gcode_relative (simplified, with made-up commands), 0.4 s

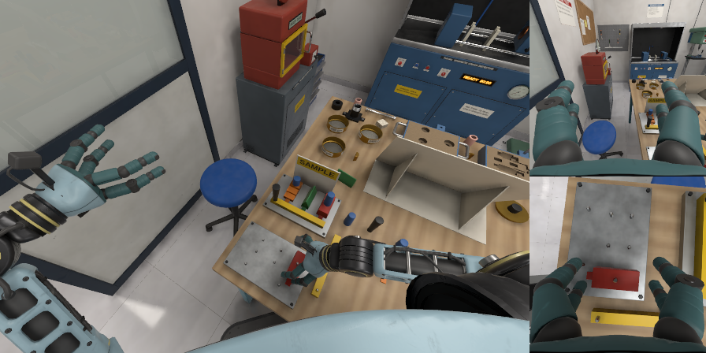R 279 -154 80, 32 38 -87, 77 -63 1, 94, tips 19 -55 131, 19 55 131, -19 55 131, -19 -55 131. L 447 158 451, 73 -68 -7, -68 -73 -2, 112, tips 19 66 131, 19 -66 131, -19 -66 131, -19 66 131. Base. Camera 122 -18 749, 57 -14 -81, -24 -97 0

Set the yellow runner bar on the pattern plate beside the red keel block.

T1 G91 G1 X-3.5 Y-20.3 Z2.5 A-2.7 B2.2 C15.9 S58.6
T1 M100 (thumb) 0.0 16.1 0.1
T1 M100 (index) 0.0 -14.6 0.1
T1 M100 (middle) 0.0 -15.1 0.1
T1 M100 (ring) 0.0 14.5 0.1
